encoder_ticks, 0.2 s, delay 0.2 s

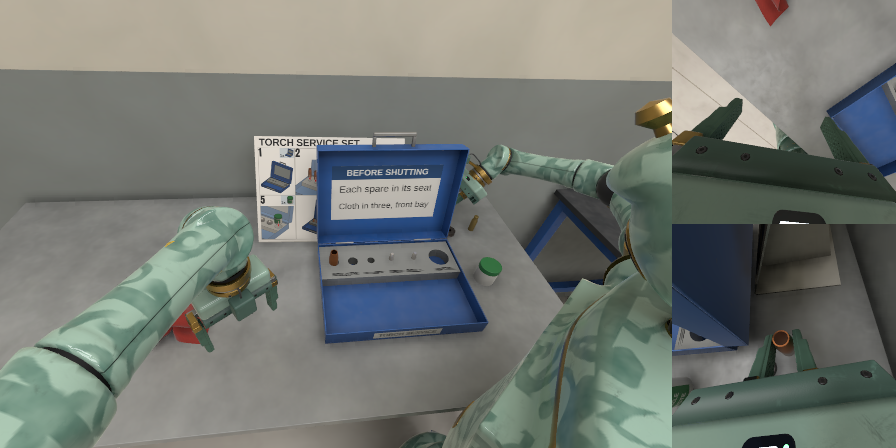R joints 70 73 -78 68 -64 72 -107, 525 -460 80, 34 62 -71, 88 -48 0, 24. L joints 122 45 -114 105 132 -94 83, 491 226 189, 0 0 -100, 0 -100 0, 110. Torso joints 288. Base. Camera 193 304 688, 53 -50 -69, -66 -75 5
2846,2884,1166,2827,1317,2869,833,24,3438,2557,746,3239,3549,980,2996,110,288,0,0,2048

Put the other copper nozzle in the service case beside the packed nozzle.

2775,3118,1170,3133,1408,2731,918,18,3438,2557,746,3239,3548,980,2996,110,288,0,0,2048
